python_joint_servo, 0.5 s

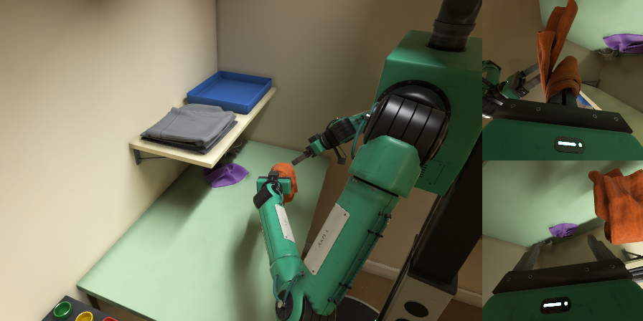R joints 12 48 -63 137 -7 -81 81, 395 -177 265, 64 4 -76, 10 99 13, 100. L joints 8 34 -50 111 -99 26 133, 420 -20 262, 26 -92 -28, 94 32 -16, 4. Torso joints 920. Base. Camera 63 836 953, 43 -71 -56, -85 -53 2
right.servo_j([0.205, 0.830, -1.094, 2.383, -0.116, -1.421, 1.422])
right.gripper.move(0.100)
left.servo_j([0.140, 0.590, -0.870, 1.938, -1.735, 0.457, 2.322])
left.gripper.move(0.004)
torso.move(0.920)
base.move(0.000, 0.000, 0.000)

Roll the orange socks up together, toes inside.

right.servo_j([0.255, 0.695, -0.957, 2.399, 0.133, -1.711, 1.553])
left.servo_j([0.120, 0.580, -0.845, 1.940, -1.726, 0.473, 2.490])
base.move(0.000, 0.000, 0.001)
